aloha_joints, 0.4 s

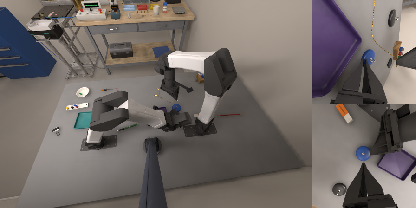R joints 33 13 102 80 87 -13, 246 -179 89, -24 -10 -97, -70 70 11, 2. L joints 88 32 106 7 123 -64, 203 -162 18, 56 -47 -68, 39 -58 72, 7. Camera -93 -9 629, 51 -6 -86, -13 -99 0
[1.535, 0.560, 1.843, 0.120, 2.151, -1.118, 0.09, 0.581, 0.220, 1.782, 1.396, 1.519, -0.224, 0.02]

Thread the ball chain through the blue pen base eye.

[1.535, 0.560, 1.843, 0.120, 2.151, -1.118, 0.09, 0.586, 0.221, 1.827, 1.367, 1.519, -0.208, 0.02]
